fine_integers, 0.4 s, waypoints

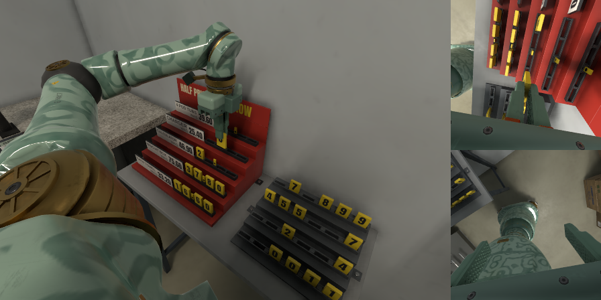R 313 -153 427, 0 0 -100, 0 -100 0, 110. L 380 476 229, 0 0 -100, 96 29 0, 7. Base. Head 56 38. Camera 120 72 551, 44 65 -62, 83 -56 0
31279,-15306,42689,-31405,-8,25,11000,37980,47645,22858,18681,25208,-43,684,0,0,0,9785,6687

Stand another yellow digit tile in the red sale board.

31298,-15311,42684,-31411,-8,16,11000,36968,53429,18312,18687,25215,71,0,3,-9,-2,9769,6693
